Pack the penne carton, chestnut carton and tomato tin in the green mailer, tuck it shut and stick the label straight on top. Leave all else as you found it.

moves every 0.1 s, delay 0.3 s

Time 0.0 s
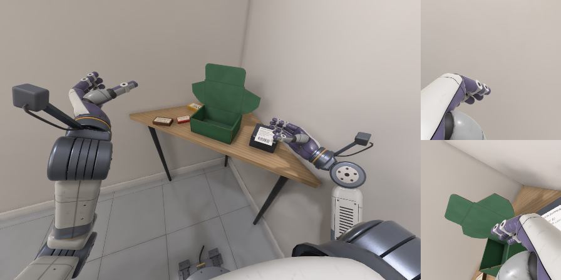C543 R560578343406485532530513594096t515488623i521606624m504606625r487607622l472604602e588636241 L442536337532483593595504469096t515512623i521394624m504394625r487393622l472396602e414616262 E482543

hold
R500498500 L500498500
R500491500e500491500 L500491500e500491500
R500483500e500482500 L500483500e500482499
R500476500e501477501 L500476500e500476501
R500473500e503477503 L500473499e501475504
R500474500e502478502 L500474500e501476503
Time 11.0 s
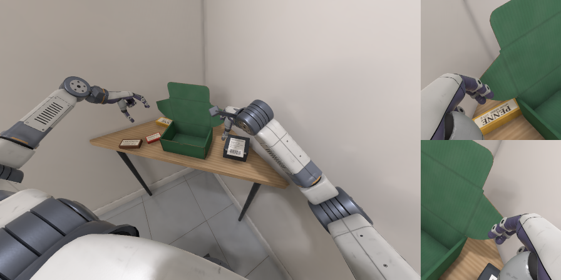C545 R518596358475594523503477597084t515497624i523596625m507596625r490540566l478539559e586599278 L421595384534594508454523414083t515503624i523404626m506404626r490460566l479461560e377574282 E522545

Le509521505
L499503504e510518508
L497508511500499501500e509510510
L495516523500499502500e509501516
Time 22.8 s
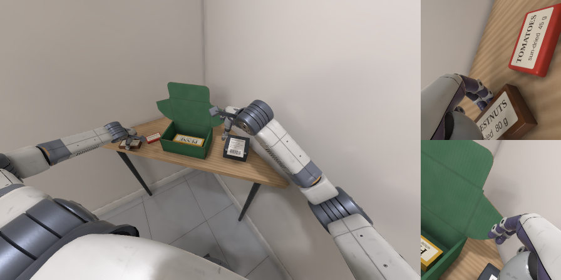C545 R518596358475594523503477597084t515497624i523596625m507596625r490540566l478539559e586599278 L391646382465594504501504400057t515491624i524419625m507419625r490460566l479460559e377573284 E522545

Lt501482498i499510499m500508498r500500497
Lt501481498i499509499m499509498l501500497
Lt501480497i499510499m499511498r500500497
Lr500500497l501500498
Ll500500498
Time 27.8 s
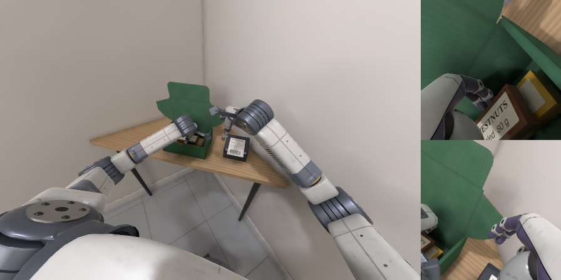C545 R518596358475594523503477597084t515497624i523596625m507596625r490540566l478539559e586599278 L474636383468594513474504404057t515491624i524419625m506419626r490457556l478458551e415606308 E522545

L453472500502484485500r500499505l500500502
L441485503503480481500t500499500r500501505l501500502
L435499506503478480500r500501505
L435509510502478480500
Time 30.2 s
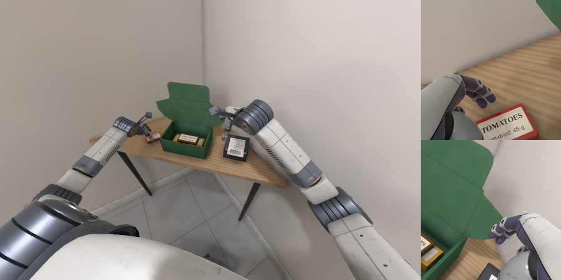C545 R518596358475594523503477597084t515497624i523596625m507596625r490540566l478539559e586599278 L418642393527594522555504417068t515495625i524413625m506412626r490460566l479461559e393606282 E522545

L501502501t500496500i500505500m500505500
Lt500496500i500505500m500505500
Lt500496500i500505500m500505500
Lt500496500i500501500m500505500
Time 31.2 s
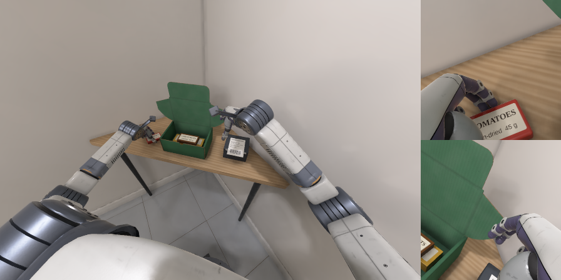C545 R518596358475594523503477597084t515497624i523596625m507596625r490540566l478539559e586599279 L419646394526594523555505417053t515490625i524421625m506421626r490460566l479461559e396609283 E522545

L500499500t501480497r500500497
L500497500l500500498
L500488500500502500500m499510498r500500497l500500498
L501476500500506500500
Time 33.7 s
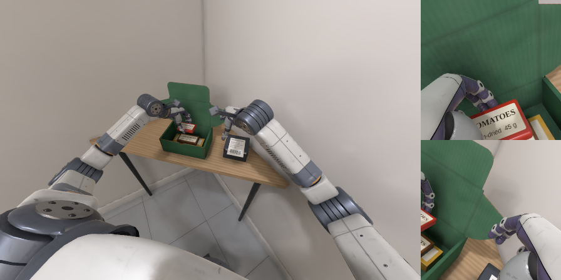C545 R518596358475594523503477597084t515497624i523596625m507596625r490540566l478539559e586599278 L473617385534594496478504403050t514487624i523423625m506422625r490458556l478458551e402600302 E522545

L499530499
L500522500
L500514500
L500508500
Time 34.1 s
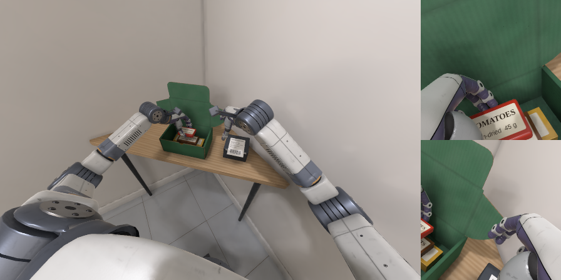C545 R518596358475594523503477597084t515497624i523596625m507596625r490540566l478539559e586599278 L472626384535594496477505403050t514487624i523423625m506422625r490458556l478458551e401603298 E522545

hold
hold
Lt501485498i500508499m500508498r500499500
L500500500t500495500i500503500m500503500
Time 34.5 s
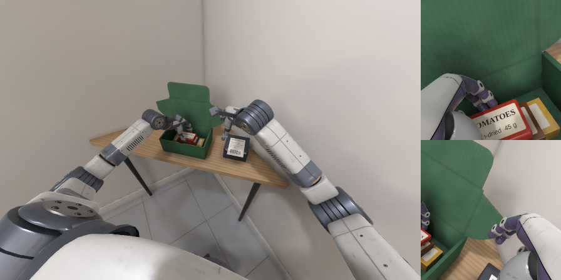C545 R518596358475594523503477597084t515497624i523596625m507596625r490540566l478539559e586599278 L472633385535594496477505403050t514487624i523423625m506422625r490458556l478458551e402605297 E522545

L500495500t500501500i500499500m500499500r500501500
L500488500t500503500i500497500m500497500r500501500
L500478501t500504500i500495500m500495500
L500472500t500507500i500490500m500491500r500501504l501502502
L500473500t500504500i500493500m500493500l501503504
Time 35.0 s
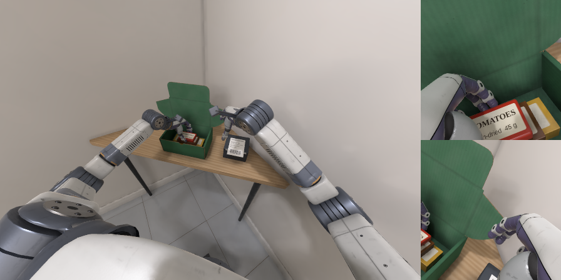C545 R518596358475594523503477597084t515497624i523596625m507596625r490540566l478539559e586599278 L472632384535594496477505403052t514489625i524422626m506422626r490457556l478458551e402605297 E522545

L500480500r500501507l500502504
L500489501l500501503
L500496500t501499500r500501503
Lr500500502l501500502
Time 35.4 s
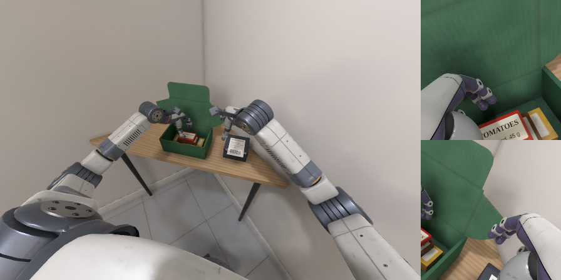C545 R518596358475594523503477597084t515497624i523596625m507596625r490540566l478539559e586599278 L472623385535594497477505403066t514495625i524413626m506413626r490459559l479460553e401602299 E522545

Lr500500502
Lr500500502l500500502
R502500504500501502500t500513500i500488500m500488500 L496498501t500489500i500511500m500512500r500500502l500500503
R505499512501503504500 L490493502500500499500
R510498525502507509500t500512500i500488500m500488500 L480485504t500489500i500511500m500512500
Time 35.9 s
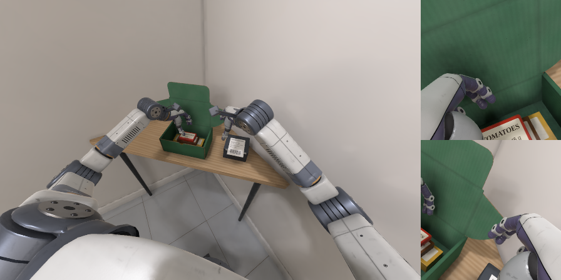C545 R518596358475594523503477597084t515497624i523596625m507596625r490540566l478539559e586599278 L472620385535594496477505403066t515494625i524413626m506412626r490460565l479460557e401601300 E522545

R515496539503511515500t500511500i500488500m500488500 L468476505500500498500t500490500i500512500m500512500
R519496549504514519500t500511500i500488500m500488500 L458469508500500498500t500490500i500506500m500506500
R519496552504515519500t500510500i500488500m500488500e488498505 L454465511500499496500t500496500i500506500m500506500
R517497545504513517500t500509500i500495500m500495500e496491507 L452463514500499494500t500496500i500503500
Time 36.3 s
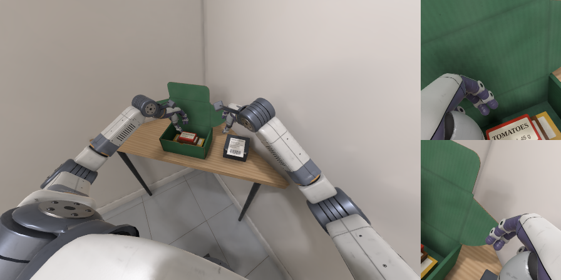C545 R520595365468591527512476596058t515510624i523583625m507583625r490540566l478539559e585600278 L467615386536593497477505403043t515483625i524424626m506425626r490460566l478461559e399599300 E522545

R513497533503510513500t500508500i500495500m500495500e501489506 L452464518501499493500t500498499i500504499m500504499
R508498519502506507500t500503500i500496500 L454469524501498491500t500491498i500506499m500505498r500500498l501500498
R503499508i500499500m500499500 L457475531500498488500t500499500i500500499m500500499r500500499l501500500
R501500503501501501500t500507498i500495499m499495498r500500499l501500499 L461485537500498486500i500498500m500498500r500499500
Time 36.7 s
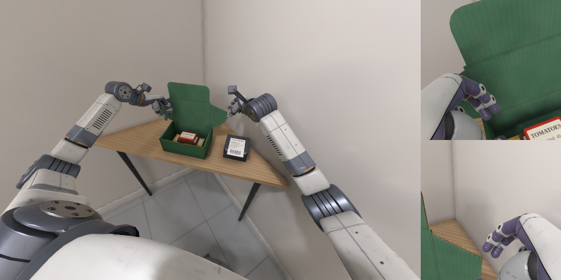C545 R527593384452579538535478591034t515522624i523571625m507571625r490540566l478539559e581599280 L448601390542591497478507403028t515476625i524432626m506432626r490460566l478461560e392591298 E522545

Rt499500500i500499500m500499500r499500500l501500500 L468495542501497486500r500500501
Rt500507499i500495499m500496499r500500499l500500499 L476503539501497488500l500500501
Rt501512497i499494498m500494498r500500497l500500498 L485506529501498491500
Rt500499500i500501500m500501500r500500501l500500501 L493506516
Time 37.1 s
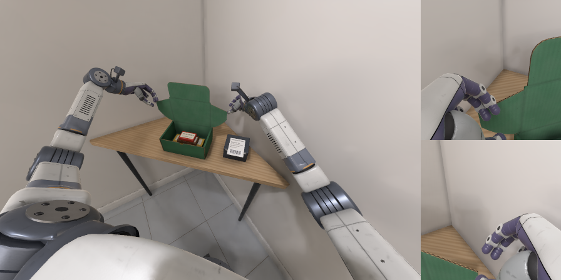C545 R528593388450577541539478589024t515527624i524567625m506567625r490540566l479539559e581597282 L431592403557582499483511402024t515473624i524433625m506433625r490460566l479461559e395587303 E522545

Rt500495501m500503501r500500501 L498503507500499499500
L500501502
hold
hold
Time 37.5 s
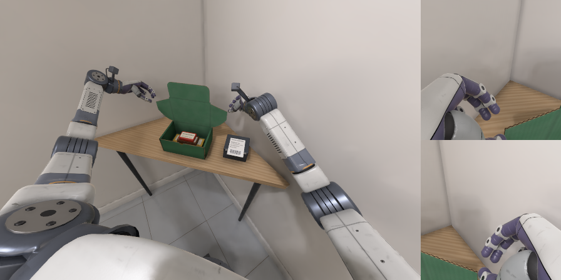C545 R528593388450577541540478589016t515533623i523564624m506564624r490540565l479539559e581597281 L426593414566575501486514402026t515474625i524433625m506433625r490460566l479461560e403585313 E522545

R498503500t500505500i500496500m500496500 L502503499t500494500i500503501m500504501
R495506501e502498501 L505507498
R491511502i500496500m500495500e503496501 L509511497500499500500t500494500i500504500m500505500
R490514503t500504500i500496500m500495500e500498501 L512514497t500495500i500507500m500506500
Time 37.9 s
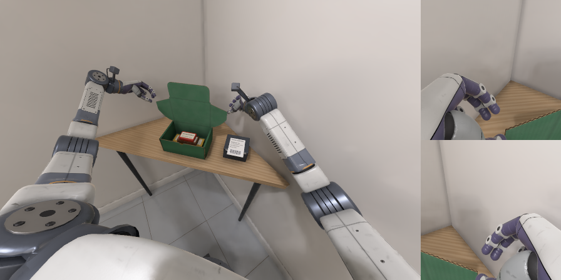C545 R528593388450577541539478589025t515527624i524567625m506567625r490540566l479539560e581597281 L426593414566575501486514402026t515474625i524433625m506433625r490460566l479461560e403585313 E522545

R489517503500500499500i500496500m500495500e499498501 L513516496t500495500m500506500
R489515502t500503500i500496500m500495500e500497502 L512515497t500495500i500506500m500505500
R492511502t500503500i500496500m500495500e500497502 L509511498t500495500i500507500m500506500
R495508501500501500500t500503500i500496500m500495500e499500500 L506507498t500495500i500507500m500506500
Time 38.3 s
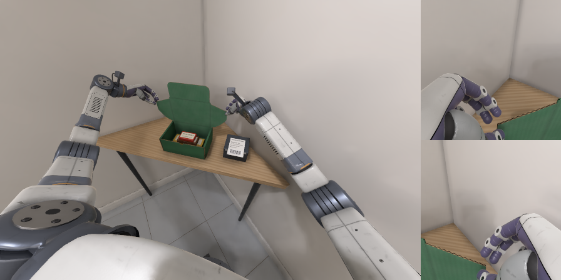C545 R524598389450577541539478589013t515533624i524561625m506561625r490540566l479539560e581596282 L430598413566575502487514402012t515466625i524438626m506439626r490460566l479461560e403588311 E522545

R497503499500502501500t500504500i500495500m500495500e499499501 L503504497499498500500t500495500i500507500m500506500
R497501497499504501500t500504500i500495500m500495500e500498501 L501501496499495500500t500498499i500503499m500501499
R496500493498510501500t500504500i500495500m500498500e499496502 L499501492498490501500t501493497i499503498m500503498r500500498l500500499
R494500489497515502500t500502499i500499499m500498499e497495504 L499501488497484501500t501489495i498504497m500504496r500500497l500500497
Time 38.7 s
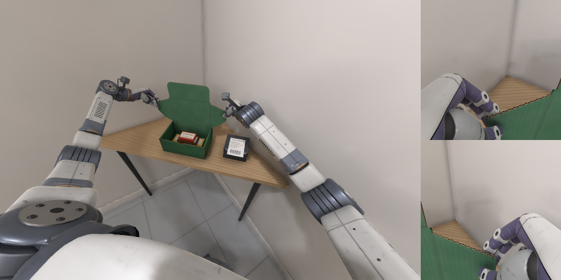C545 R521602390451577541540478589004t515536624i524556625m506555625r490540566l479539560e581596282 L433602412566575502488514402001t515461625i524446626m506446626r490460566l479461560e403592309 E522545

R492500486496519503500t501506498i499499499m499496498r500500498l500500498e494491506 L500501484497480500500t501488496i498505498m500506497
R489500485496521504500t501510496i499497498m499493496r500500497l501500497e491487509 L501500481497477500500r500500497l501500497
R488499486496521504500e488482512 L503499481497478499500t502490497m499508497r500500497l501499498
R488499487496520505500t502510497i499496499m500492496r500500497l501501497e486481512 L505499483497480499500m499508496l501499498
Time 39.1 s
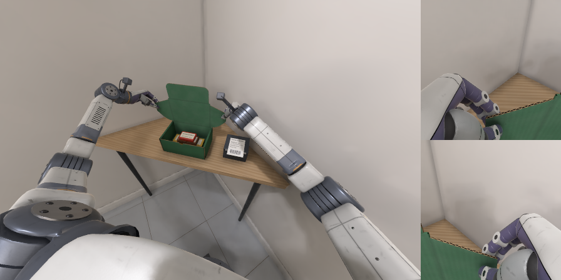C545 R520602386456577546554482582001t515538624i524553625m507554626r490540566l479539560e580594283 L433602409564576511505510401000t515460624i524447625m507445626r490460564l479460558e398594302 E522545

R489499491497516504500t503509497r500500497e486483510 L506500487497484499500t503491497i499506498r500500497l500500498
R491499494498510503500l500500498e489488507 L504499492498489499500
R494499497499505501500r500500497l500500498 L502500496499494499500r500499497l500500498
hold
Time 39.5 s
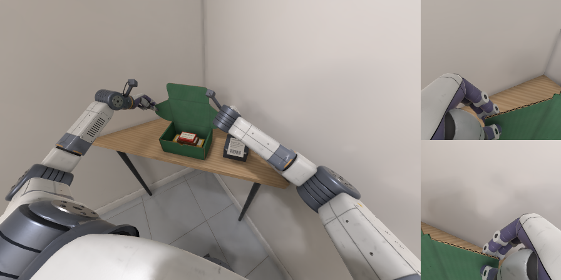C545 R517602381466577554576490564000t514540624i523553625m507554626r490540562l479540556e577588287 L433602402558577527534506406000t514459624i523446626m507445626r490460561l479460555e389593291 E522545

Rr500501497l500501498 Lr500499498l500499498
hold
Lr499499498l500499498
R499500500t503509497r500501499l500501498 L502500501 B500500501
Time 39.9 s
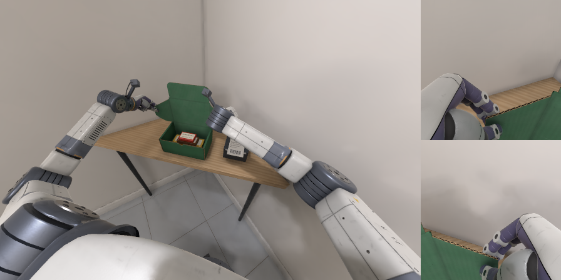C545 R516602380469577555581491558000t515539624i523553625m507553625r490540558l479540553e574585289 L434602401557576530542505409000t515459624i524446626m507445625r490459558l479459552e388594289 E522545

R501500499 L505500502 B500500503
R505500499500501501500 L508500503499502500500m499507497r500498499 B500500505
R508500499r499501499 L511500504 B500500508
R511500499500502500500 L515500505500503500500 B500500511
R514500498499502500500 L519501506500503500500 B500500513
R517500497499503500500 L521500507500503500500 B500500515
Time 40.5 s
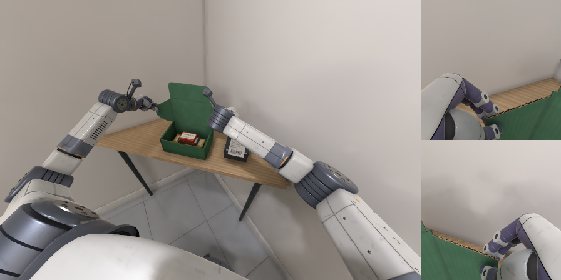C545 R517602380469577555581491558000t515539624i523553625m507553625r490541557l478541551e575586288 L436602401557577530541505409000t515459624i524446626m507445625r490458556l478459551e389594291 E522545

R519500497500503500500 L524500508500504500500 B500500517
R522500496500504500500 L527500508500504500500 B500500520
R523500496500504500500e516500495 L529500508500504499500 B500500521
R524500495500504500500e517499495 L531500508500505499500 B500500522
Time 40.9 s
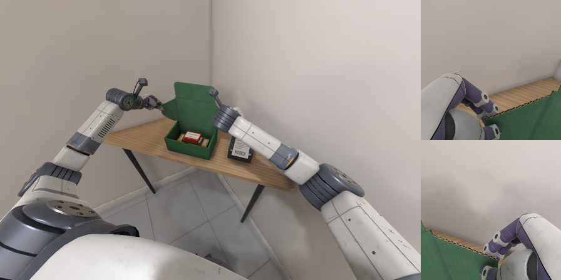C545 R523602379471578556583492555000t515539624i523553625m507553625r490542556l478541551e579586287 L443602403558577527537505407000t515459624i524446626m506446625r490457556l478459551e393595295 E522545

R525500495500505500500 L532500508500505500500 B500500523
R526500494500505500500 L533500507500505500500 B500500523
R526500494500504500500 L533500507500505500500t503490497 B500500523
R526500493500504500500 L533500506500505500500 B500500523
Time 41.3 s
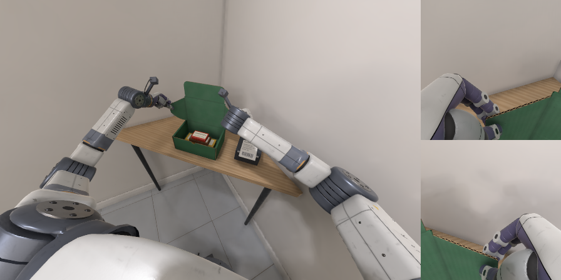C545 R533602378475578558586491550000t515539624i523553625m507553625r490542556l478541551e585587285 L454602407560576524532505405000t515459624i524446626m506446625r490457556l478459551e400598301 E522545

R525500492500505501500 L532500505500505500500 B500500523
R523500492500505501500e515500492 L530500504500504500500 B500500521
R522500493500504500500 L529500504500504500500 B500500520
R521500493500503500500t503509497m498492496r500501499 L527500503500504500500 B500500519
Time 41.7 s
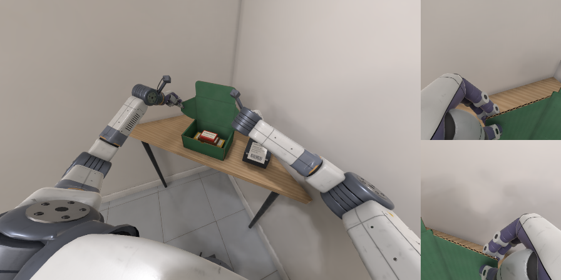C545 R544602375479578559589491544000t515539624i523553625m507553625r490542556l478541551e592588282 L468602409561576520525505403000t515460624i524447626m506446625r490457556l478459551e408600308 E522545

R518500493500503500500 L524500502500504500500 B500500517
R515500494500503500500 L521500502500503500500 B500500515
R513500495499503500500 L518500502500502500500 B500500512
R511500496 L514500501500502500500 B500500510
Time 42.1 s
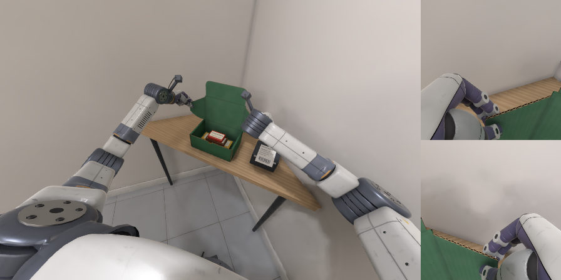C545 R554602372482577561592491538000t515539624i523553625m507553625r490542556l478541551e598589278 L479602411562576516519505402000t515460624i524447626m506446625r490457556l478459551e416601313 E522545

R507500497500501500500 L511500500 B500500507
R504500498 L507500500500501500500 B500500505
R502500499
hold
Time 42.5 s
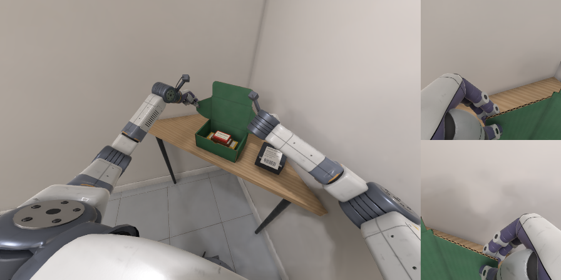C545 R560602370485578561593491535000t515539624i523553625m505553625r490543556l478541551e601590276 L487602412563577513515505401000t515460624i524447626m506446625r490457556l478459551e421601315 E522545

hold
hold
R499500500500502501500 L501500497499497500500
R497500500500504502500 L501500493498493500500
R495500501499507504500 L502500487497487499500
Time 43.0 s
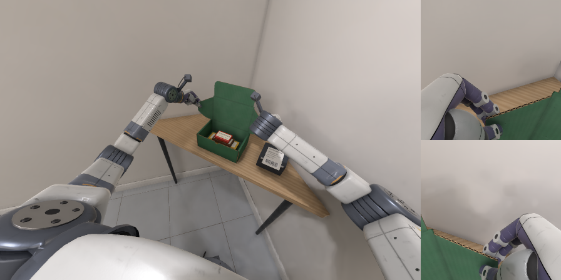C545 R561602369485577561594491534000t515539624i523553625m505552625r490543556l478541551e602590275 L489602412563577513514505401000t515460624i524447626m506446625r490457556l478459551e422601316 E522545

R493500503499509506500 L503500482496482499500
R490500505499510507500 L503500480496478498500
R490500506500510507500 L504500480496477498500
R490501507500509507500 L504500480496476497500
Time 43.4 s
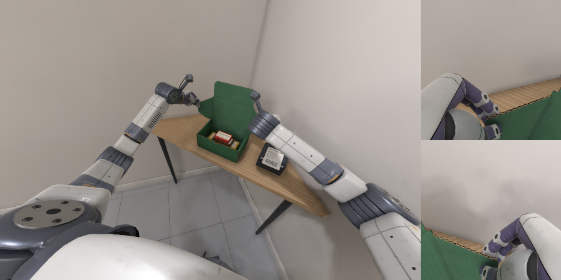C545 R560602369486577562595493531000t515539624i523553625m505553625r490543556l478541551e599590277 L489602410562577516521503402000t515460624i524447626m506446625r490457556l478459551e422602315 E522545

R489501508500509507500 L506500480495476496500
R489501508500508508500 L507500481494477494500
R489501509500508509500t502510497m500494497 L508500482493478493500
R489501509501508510500 L509501483494478493500
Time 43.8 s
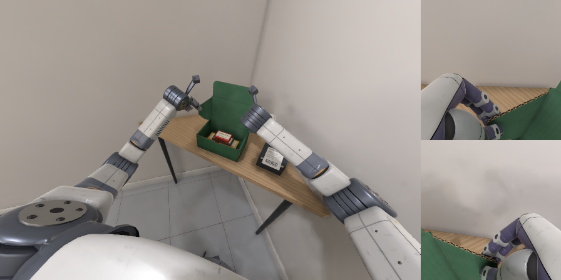C545 R557602372487576563599504516000t515539624i523552625m505552625r490543556l478541551e592591280 L490602402556576532553496415000t516460624i524446626m506446625r490457556l478459551e426607313 E522545

R488501509501508509500e484496507 L511501484495478493500t502488496m499505498e527505503
R489502508502508507500e487492508 L511501486497478493500
R489501507502508506500e490489508 L511500487498479494500
R492501505502506505500e493492506 L509501490499484495500
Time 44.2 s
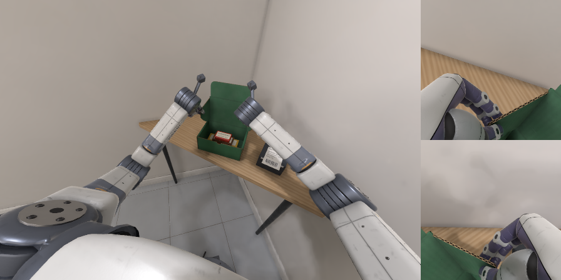C545 R552602375485575565599516505000t515538624i523552625m506552625r490543556l478541551e584591284 L492602395551574543576484437000t516461625i524446626m506447625r490457556l478459551e436611313 E522545

R494501504501504503500e496493504 L507501494499489497500
Re498495503 L504500497
hold
L501500499500500499500
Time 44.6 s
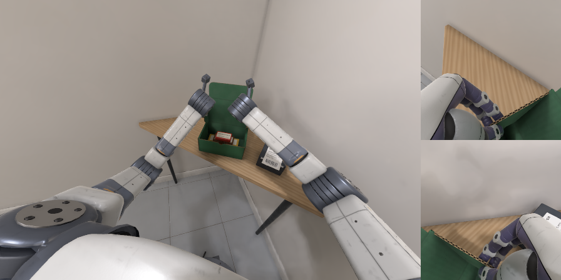C545 R548603378486572568597525494000t515538624i523553625m506552625r490543556l478541551e580588286 L496603390544571555589476461000t516461625i524446626m506446626r490457556l478459551e446613314 E522545

hold
L501500500
R499502499502500501500 L501502499501501499500
R498504497505500500500 L500505496504501498500
R497510493510499498500 L498510492509501497500
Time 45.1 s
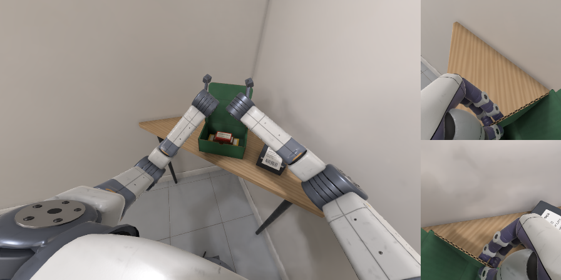C545 R547603378487571569596525492000t515538624i523553625m506553625r490543556l478541551e579586287 L497603390541571557590475466000t516461625i524446626m506446626r490457556l478459551e448613314 E522545

R496516488515499497500 L497516488515501496500
R496521485519498496500 L496521486519501495500
R497525485522497495500 L496525486521502495500e465523461
R498527487522496494500e511535473 L496527488522503495500e464518461
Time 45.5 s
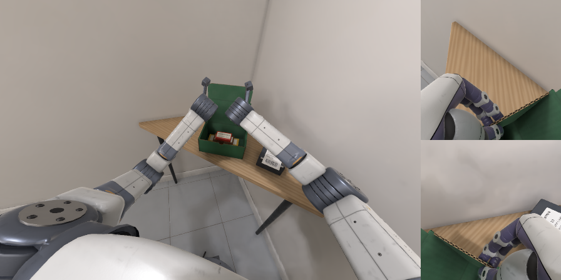C545 R547604377488566574597525494000t515538624i523553625m506553625r490543556l478541551e581589285 L496604388543566561590475464000t516461625i524446626m506446626r490457556l478459551e445616311 E522545

R499528490520496494500e504539470 L496527490521504496500e466513463
R499525492517496495500e500535472 L497524492517504497500
R500518494512496496500e501524478 L498517495512504498500
R500512497507497498500e501515486 L499511497507503499500
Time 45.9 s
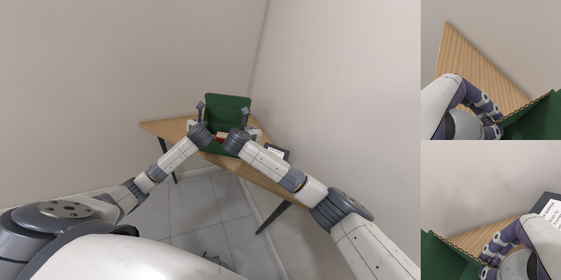C545 R546611372490543589598518503000t515538624i523553625m506553625r490543556l478541551e587602277 L494612384547544577588482456000t516461625i524446626m506446625r490457556l478459551e433625297 E522545

hold
L501502500501501500500
hold
hold
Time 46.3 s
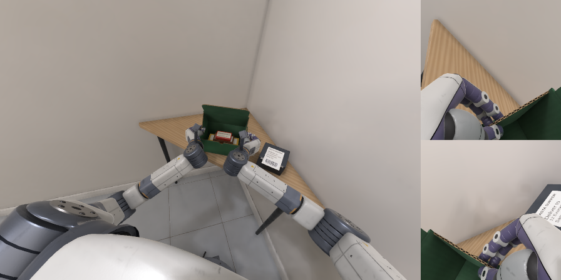C545 R546618369488527596599511509000t515538624i523553625m506553625r490543556l478541551e587612268 L493618381551527581586489449000t515461625i524446626m506446626r490457556l478459551e424628287 E522545

Lt501491497i499505498m500504498
Rt501512496m500494498 Lt500497499i500502499m500501499
Lt500501500i500499500m500499500
Lt500503500i500497500m500497500
Lt500505500i500495500m500495500
Lt500516499i500482500m500484499r500502504l500500503
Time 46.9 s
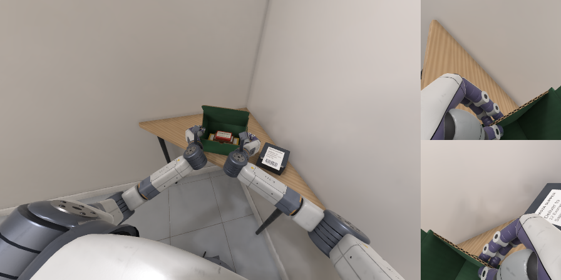C545 R546618369488526596599511509000t515538624i523553625m506553625r490543556l478541551e587613268 L493618381552526582585490449001t515461625i524445626m506445626r490457556l478459551e424628287 E522545

Lt500526500i499470498m500475499l500501503
Lt500530500i498470498m499467498r500502507l501502506
L499500501i499480499m500478500r500500504l500501503
Li500493500m500490500r500500503
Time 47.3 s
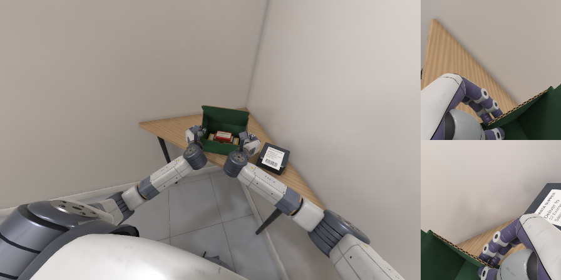C545 R546618369488526596599511509000t515538624i523553625m507553625r490543556l478541551e587613268 L493618381552526581585490449014t515467625i524438626m506438626r490457556l478459551e424628287 E522545

Lm501500501r500500502l500500502
Lr500500502
Lr500500502
Lr500500502l501500502
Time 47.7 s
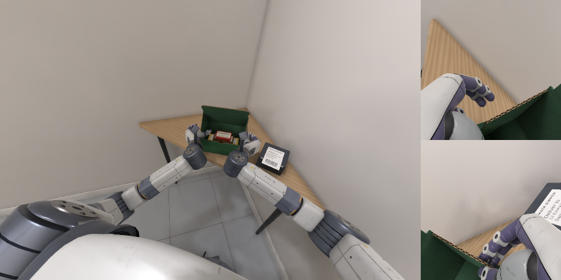C545 R546618369488526596599511510000t515538624i523553625m507553625r490543556l478541551e587613268 L493618381552527581585490449073t515496625i523408625m506408625r490459562l478460556e424627287 E522545

hold
Lr500501501
Ll500501501
L499499497
L498497492
L495493481501501501500
L493487471503502503500
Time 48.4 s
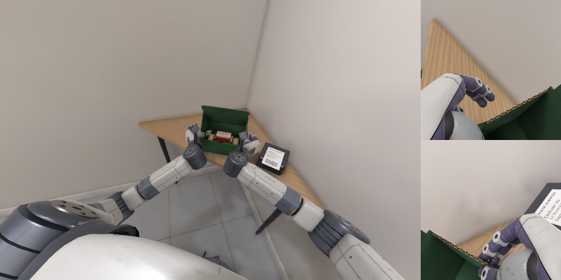C545 R546618369488526596599511510000t515538624i523553625m507553625r490543556l478541551e587613268 L493618381552527581585490449073t515497625i524409625m506410625r490460566l479461560e424627287 E522545

L491476465508504508500e474492488
L491464464514507514500e466484493
L495453471520511520500e462476502
L502445480524514524500e463470512
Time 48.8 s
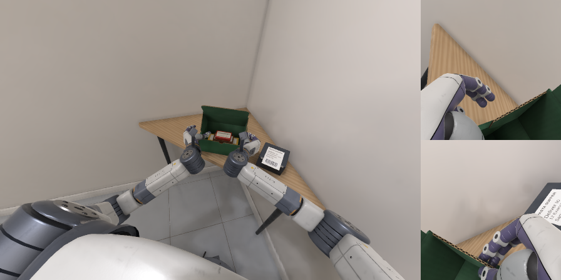C545 R546618369488526596599511510000t515538624i523553625m507553625r490543556l478541551e587613268 L491615373553526581585492447073t515497625i524409625m506410625r490460566l479461560e420628283 E522545

L512441493526515526500e472467522
Ri500497499 L520440503527516526500e480465529
L528443512527516526500e489466534
L533448518526515525500e498468535
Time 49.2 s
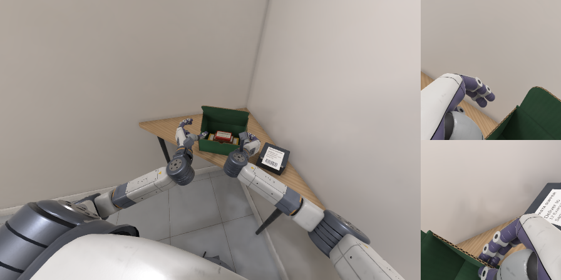C545 R546618369488526596599511510000t515538624i523553625m507553625r490543556l478541551e587613268 L490597361558520579574528439073t515497625i524409625m506410625r490460566l479461560e406619283 E522545

L539454523526515525500e507472536
L544462525526515525500e513476535
L547476524526515525500
L547489519525514524500
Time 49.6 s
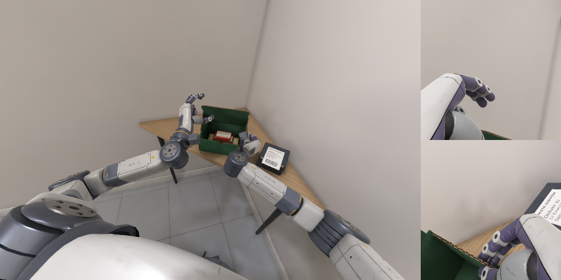C545 R546618369488527596599511510000t515538624i524553625m507553625r490543556l478541551e587613268 L501573364568516572541573445073t515497625i524409625m506410625r490460566l479461560e401605296 E522545

L540505511520512520500
L528516502514509514500
L514522495507505508500
L504522491e500512491
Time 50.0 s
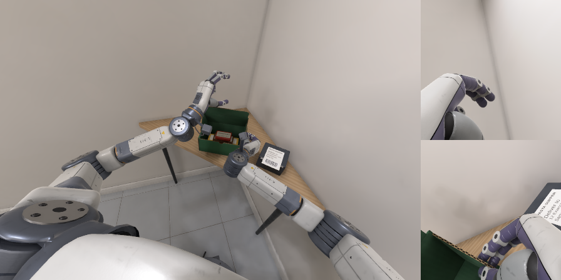C545 R546618369488527596599511510000t515538624i524553625m507553625r490543556l478541551e587613267 L520562373576517563501596473073t515497625i524409625m506410625r490460566l479461560e408598309 E522545

L499521489499500501500
L499523490498499502500
L502524494494498505500
R500500501 L506524498490497509500t499506499
